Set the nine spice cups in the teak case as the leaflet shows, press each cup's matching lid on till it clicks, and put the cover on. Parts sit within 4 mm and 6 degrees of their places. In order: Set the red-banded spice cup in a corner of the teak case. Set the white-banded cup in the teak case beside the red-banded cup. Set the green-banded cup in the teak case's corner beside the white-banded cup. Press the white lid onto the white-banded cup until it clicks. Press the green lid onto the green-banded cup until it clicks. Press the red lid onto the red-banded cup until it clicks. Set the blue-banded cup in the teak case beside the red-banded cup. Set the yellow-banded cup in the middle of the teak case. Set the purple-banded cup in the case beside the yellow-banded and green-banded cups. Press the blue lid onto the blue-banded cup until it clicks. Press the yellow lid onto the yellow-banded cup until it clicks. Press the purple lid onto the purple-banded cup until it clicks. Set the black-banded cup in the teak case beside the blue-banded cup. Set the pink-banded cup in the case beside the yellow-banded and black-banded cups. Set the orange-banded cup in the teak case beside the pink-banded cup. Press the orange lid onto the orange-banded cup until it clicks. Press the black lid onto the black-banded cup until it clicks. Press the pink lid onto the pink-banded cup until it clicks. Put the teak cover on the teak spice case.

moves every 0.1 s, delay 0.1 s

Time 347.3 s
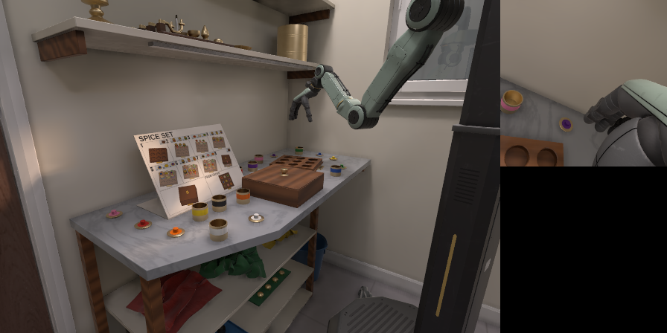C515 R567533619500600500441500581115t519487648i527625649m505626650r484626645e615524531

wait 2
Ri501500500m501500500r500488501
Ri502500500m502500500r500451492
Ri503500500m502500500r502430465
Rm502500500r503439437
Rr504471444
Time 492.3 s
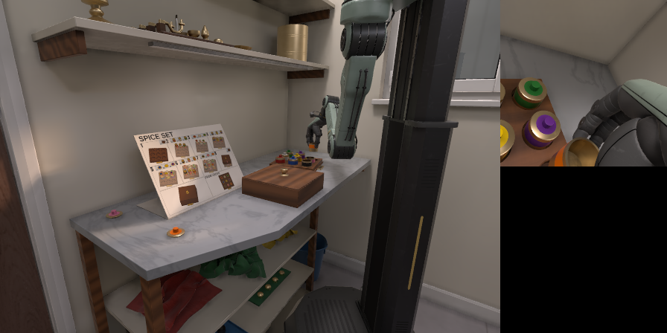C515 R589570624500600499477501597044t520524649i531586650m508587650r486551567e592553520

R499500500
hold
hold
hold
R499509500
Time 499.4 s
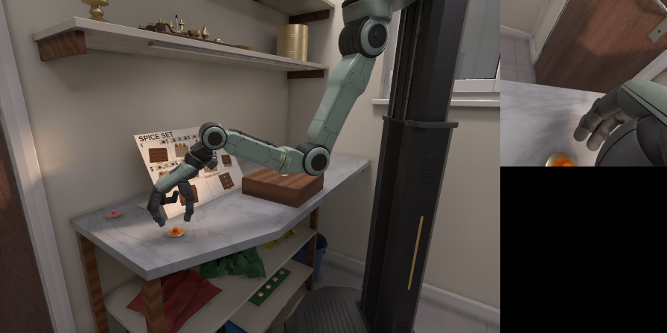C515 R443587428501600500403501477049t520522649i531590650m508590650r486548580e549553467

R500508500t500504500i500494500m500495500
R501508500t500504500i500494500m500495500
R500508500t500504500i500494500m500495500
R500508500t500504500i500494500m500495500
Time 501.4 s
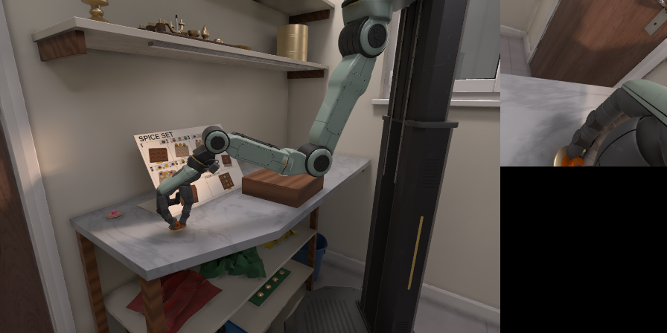C515 R444588431500600500402500482006t519540649i531565651m508565649r486548576e551554468

R526485549500507500500r500500497
R529485553500507499500r500501497
R529485554501506499500m500496498r500501497
R529485554501506499500
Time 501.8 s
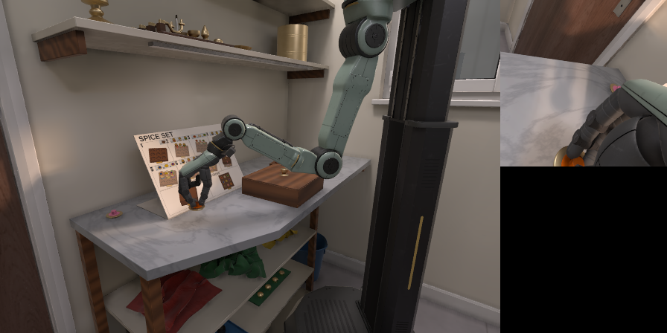C515 R456581452499600499400499492006t519540649i531565650m508564649r486549572e562558475

R530486554501507499500r500501497
R530486554501508499500
R531487554501510499500
R532488554500512499500t501511497r500501498
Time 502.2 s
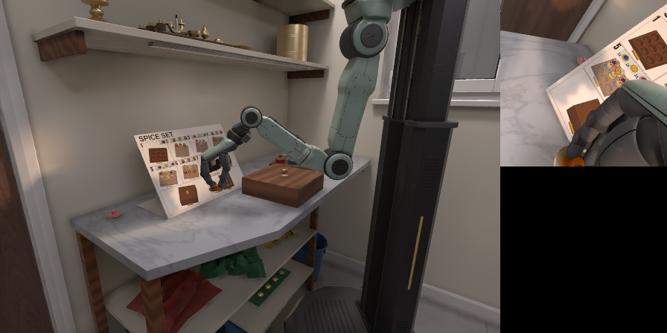C515 R469575475499600499400499503006t519540649i531565650m508564649r486550569e573560480

R533489554501515499500
R533490554501517499500
R534491553501519499500
R535493552501522499500
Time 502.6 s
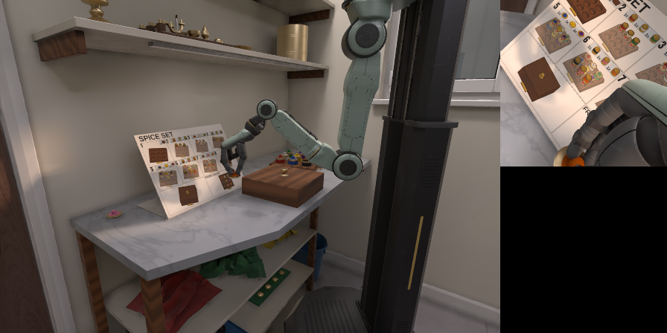C515 R484570499499600499404499526006t519540649i531564650m508564649r486551567e584561481

R535494552501524499500
R536494552501526498500
R536495552501528498500
R536497550501530499500
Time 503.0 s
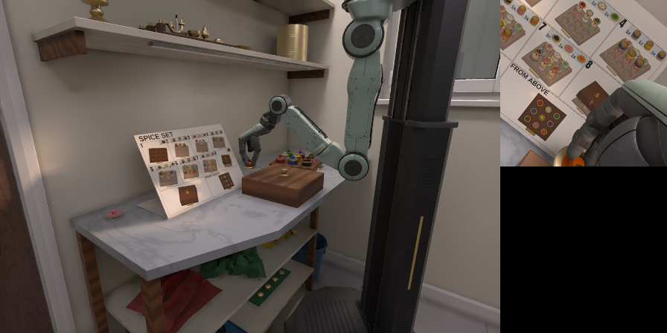C515 R500567521499600498420500560006t519540649i531564650m508564649r486551567e590561480

R536498548501531499500
R537498548501530499500
R538498549502529499500
R539500550502528498500
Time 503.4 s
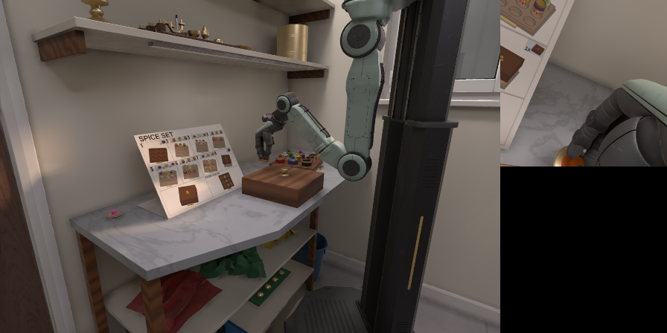C515 R518566545498600499459500591006t519540649i531564650m508564649r486551567e590561479

R540501550501525498500
R540500550501522499500
R540500549501520499500
R541501548501517499500
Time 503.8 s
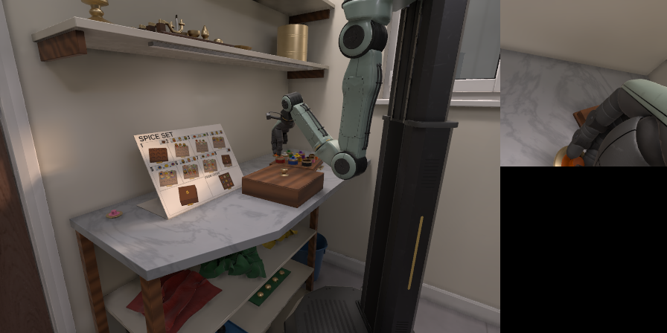C515 R534567563499600499488501599006t519540649i531564650m508564649r486551567e587561482

R542502549501513499500
R542503549501510499500
R543503548502507499500
R543504547502504499500
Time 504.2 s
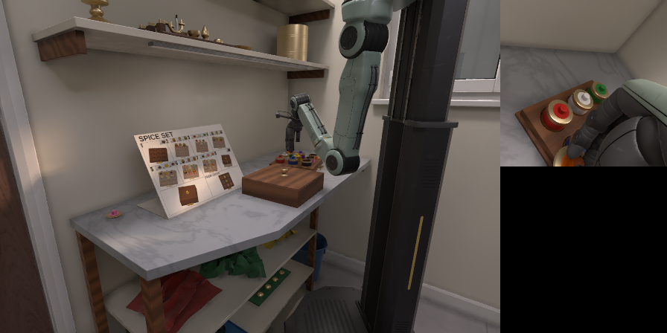C515 R552568584499600498506502600006t519540649i531564650m508564649r486551567e583561490

R543504547
R543505547501499499500
R543505547
R543506546501499499500
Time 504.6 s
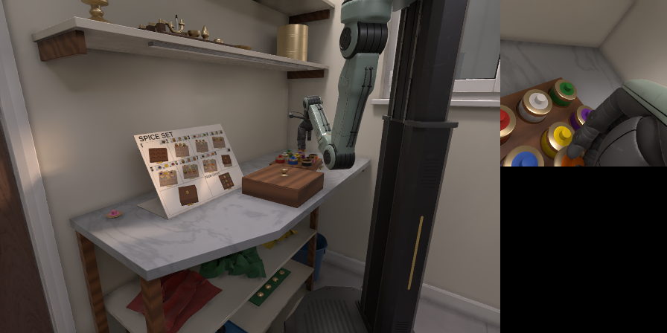C515 R571570604499600499507501600006t519540649i531564650m508564649r486551567e584559501

R541507544502498499500
R534507537502498499500
R525507526501498499500
R515506515
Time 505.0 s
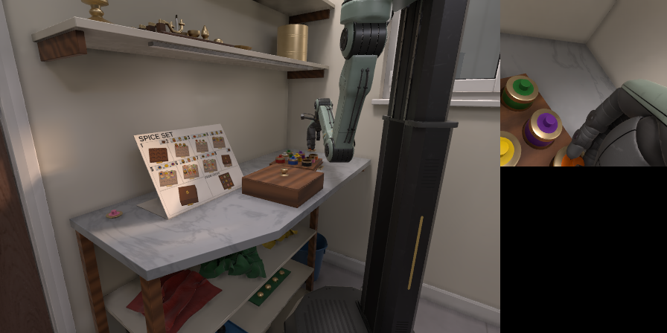C515 R588574623500600499504501600006t519540649i531564650m508564649r486551567e589555516

R506503506
Rt500510497i499494498m500497499r500501500
R501499500501500500500t500508498i499495499m500498500
R500500500501500500500
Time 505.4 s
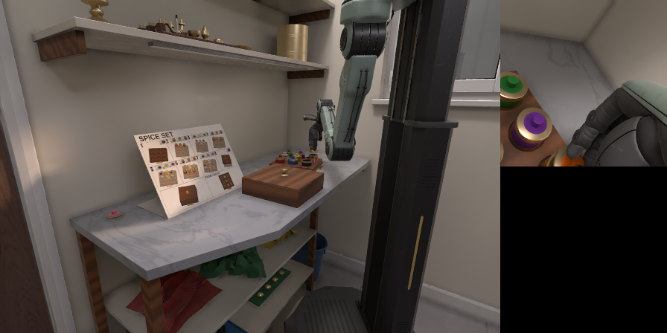C515 R589574624500600499503501600006t518540649i531565650m508565649r486552567e589555517

Rm500497499
R500500500m500496498
R500502500
R500507501
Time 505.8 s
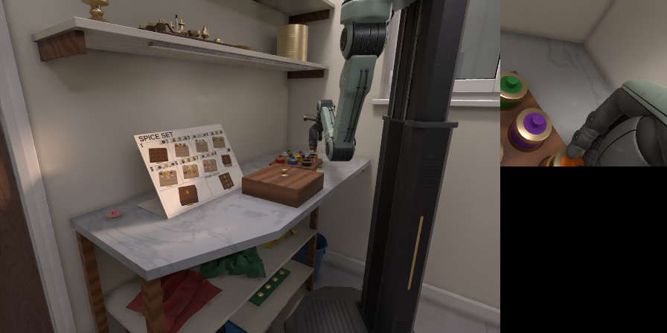C515 R589574624500600500503500600006t518540649i531564651m508565650r486552567e589555517

R500510501
R500510502
R500509501
R500507500
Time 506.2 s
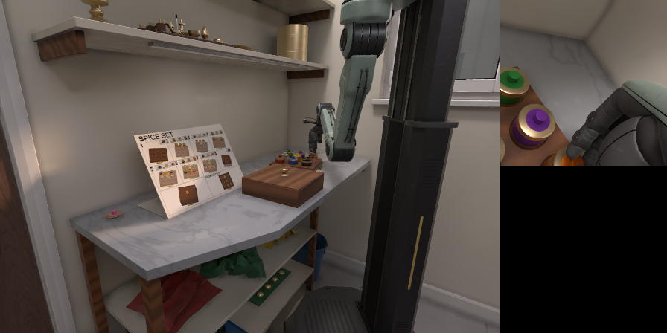C515 R589579625500600500503500600006t518540649i531564651m508565650r486552567e589555516

R500506500
R500506500
R500507499t502509497
R500509499t502511497i499495498
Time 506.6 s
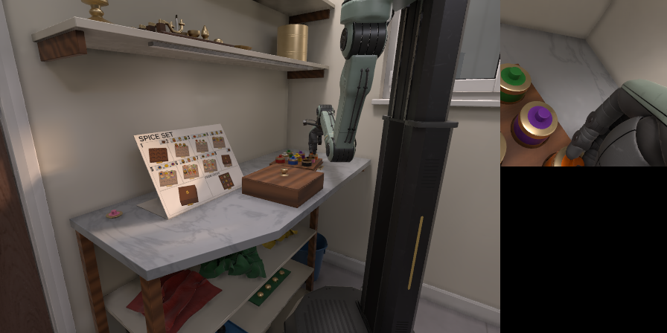C515 R589580625500600501503499600006t518539649i531564651m508565649r486552567e589556515

R500510500t502512497m499496498
hold
Rt503513497i498493498
R500509500499500500500m500497499
hold
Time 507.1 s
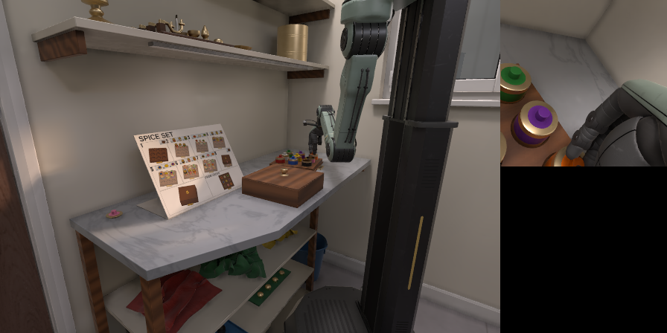C515 R589581625500600501503499600006t518539649i531563651m507564649r486552567e589556515

R500508499t501506499i499497499m500499500
R500506499t500501500i500501500m499500500
R500503500t500499500m500501500
R500500500i500502500
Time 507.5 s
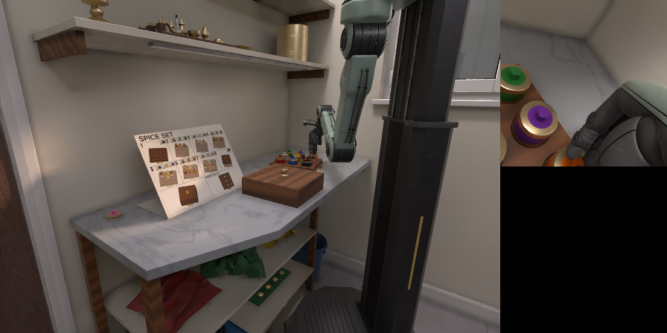C515 R589580625500600500503500600006t518539649i531564651m507564649r486552567e589556515

R500493500t500499500m500502500
R500483500t500499500i500502500
R500475497500499500500t501495500i500506500m500506500r500500501
R500472491t501493499i500511499m501511500r500498505
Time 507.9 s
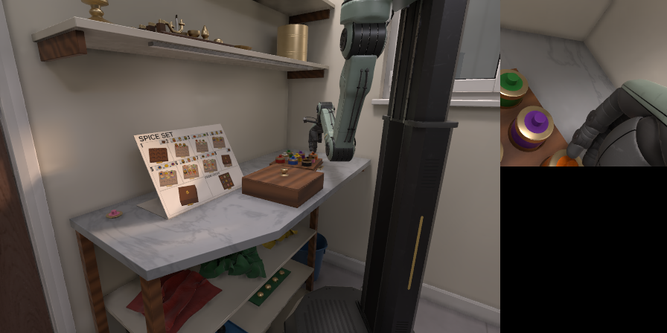C515 R589576625500600500503500600010t517537649i531566651m507566649r486552567e589555516

R500472483500498500500t501491499i500514499m501513500r500499506
R500475475499496500500t501494500i500512500m501511501r500499506
R500482468499495500500t501497500i500507500r500499506
R500490465499495500500t501500500r500498505
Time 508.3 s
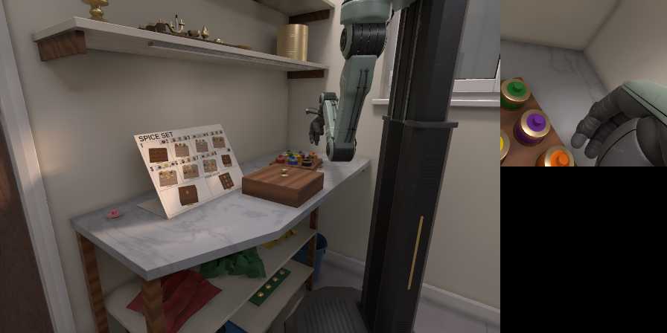C515 R589564616500600500499500600033t519528648i531581650m508580650r486550574e590555516

R500500469499496500500t501502500r500498505
R500507479499497500500t500502500
R500508488499498500500
hold
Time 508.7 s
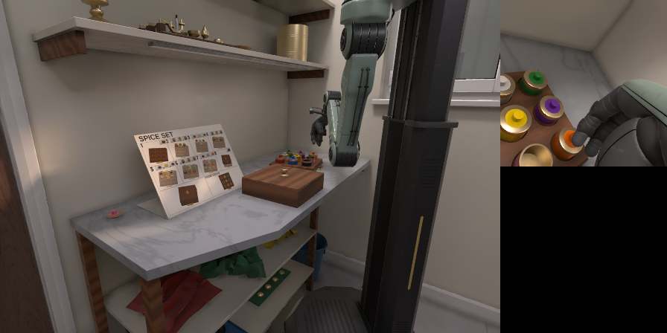C515 R589565604500600500493500600033t519530648i531582650m508582650r486548580e590558506

hold
hold
B500500499
B500500495
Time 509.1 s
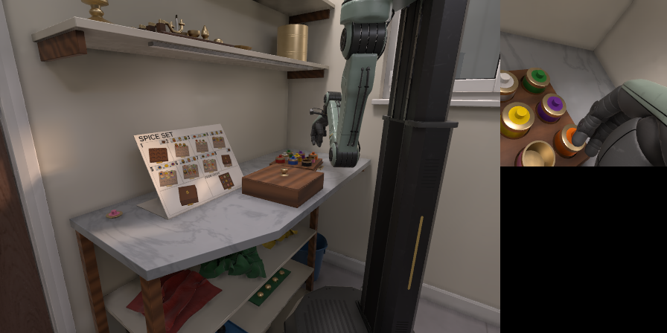C515 R589565604500600500493500600033t519530648i531582650m508582650r486548580e590558506

B500500488
B500500482
B500500476
B500500471
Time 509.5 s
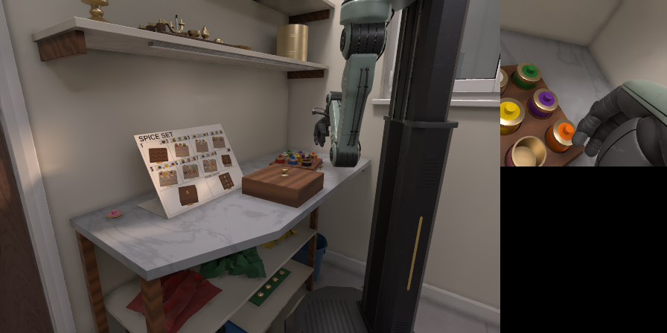C515 R594565605500600500497500600033t519530648i531582650m508582650r486548580e591558506

B500500465
B500500460
R501500500 B500500456
B500500452
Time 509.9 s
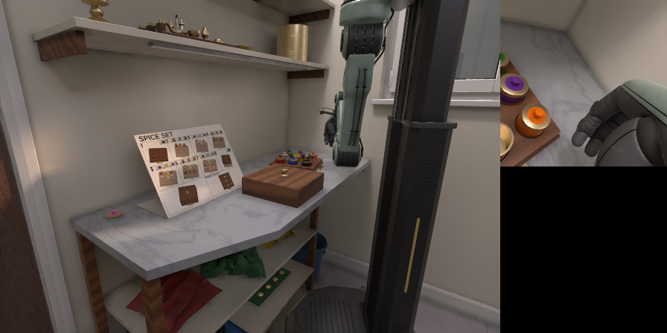C515 R609565606500600500508500600033t519530648i531582650m508582650r486548580e594558508

B500500447
B500500443
B500500440
B500500437
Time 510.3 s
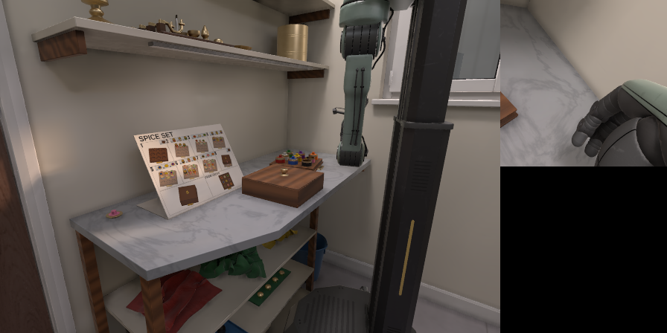C515 R630565604500600500525500597033t519530648i531582650m508582650r486548580e598558510

B500500435
B500500434
B500500432
B499500431
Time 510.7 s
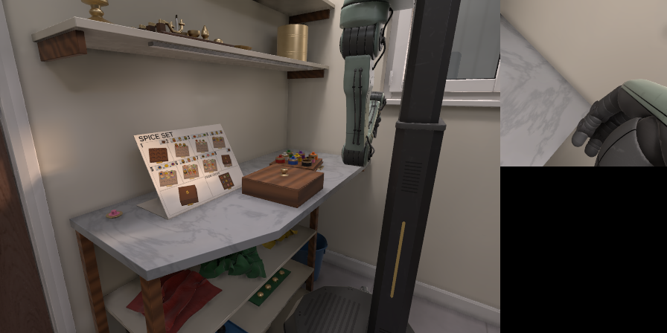C515 R654565597500600500544500590033t519530648i531582650m508582650r486548580e604558511

B499500431
B500500432
R500500499 B500500433
B500500434
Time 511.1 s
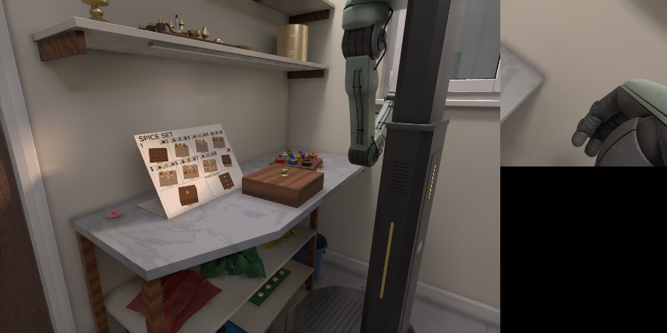C515 R678565584500600500562500579033t519530648i531582650m508582650r486548580e611558511

B500500436
B500500438
B500500441
B500500445
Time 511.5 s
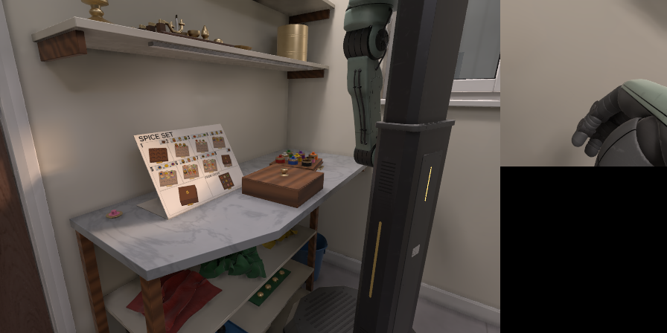C515 R697565568500600500576500565033t519530648i531582650m508582650r486548580e617558509

B500500449
B500500453
B500500457
R500500501 B500500462
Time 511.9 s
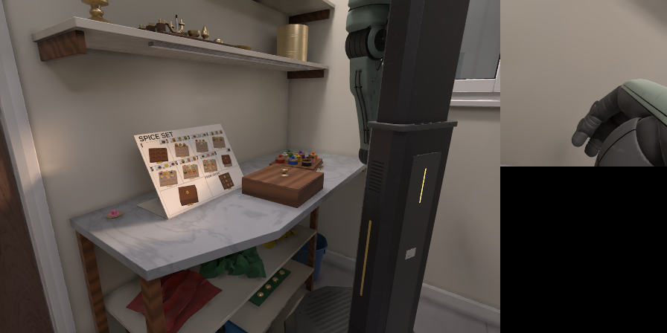C515 R709565554500600500585500553033t519530648i531582650m508582650r486548580e622558508

B499500467
B499500473
B500500479
R499500500 B500500485
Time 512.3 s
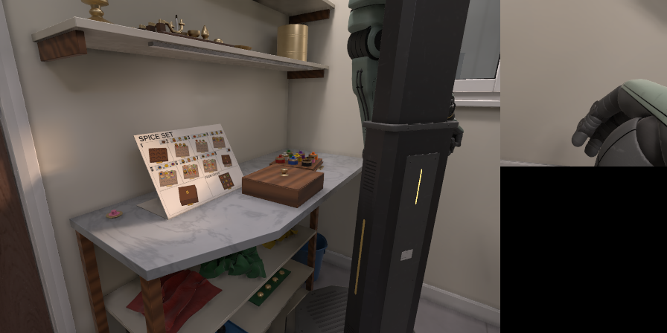C515 R716565544500600500590500545033t519530648i531582650m508582650r486548580e625558506

R499500501 B500500490
hold
B496500499
B489500501
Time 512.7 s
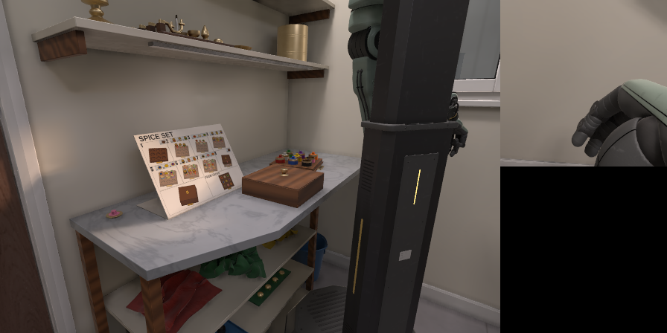C515 R717565541500600500591500542033t519530648i531582650m508582650r486548580e626558505

B480500501
B473500500
B466500499
B459500499
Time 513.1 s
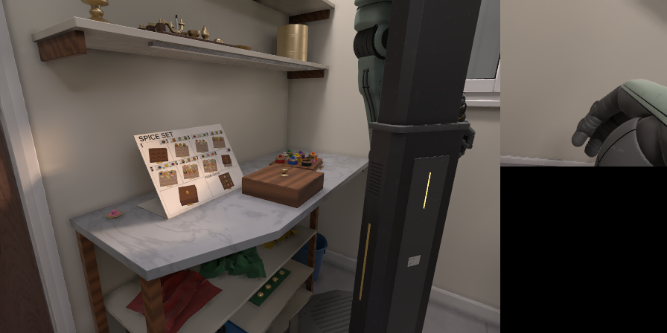C515 R720565532500600500591500542033t519530648i531582650m508582650r486548580e628558498

B453500499
B448500499
B444500500
B441500500
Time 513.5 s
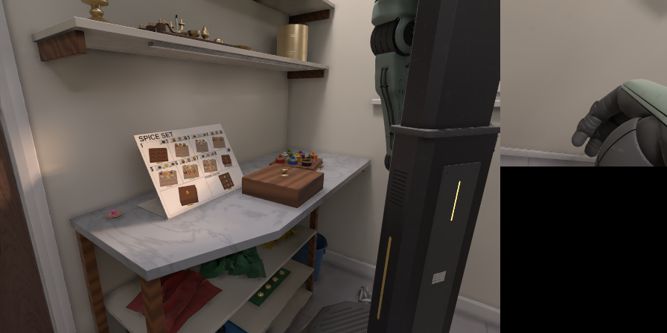C515 R727565512500600500591500542033t519530648i531582650m508582650r486548580e634558479

B439500500
B438500500
B438500500
B439500500
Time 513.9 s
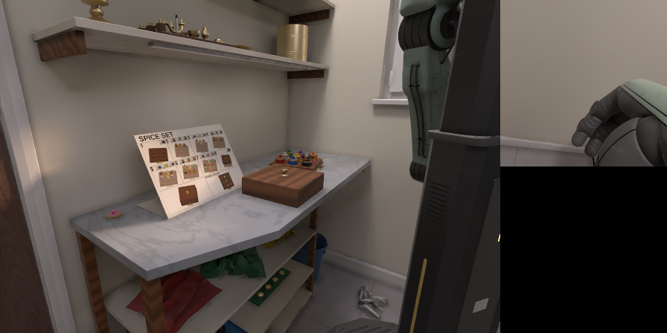C515 R735565486500600500591500542033t519530648i531582650m508582650r486548580e642558453

B442500500
B445500500
B449500500
B454500500
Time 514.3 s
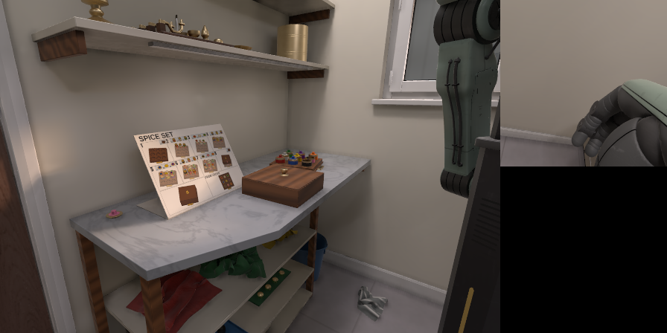C515 R743565462500600500591500542033t519530648i531582650m508582650r486548580e650558428

B461500500
B467500500
B475500500
B482500500
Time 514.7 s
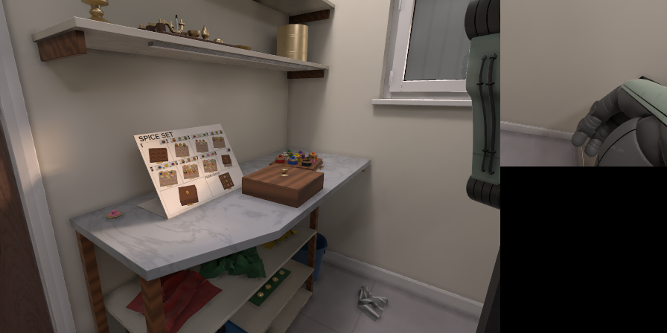C515 R748565446500600500591500542033t519530648i531582650m508582650r486548580e655558411

B490500500
B497500502
B503500506
B506500512
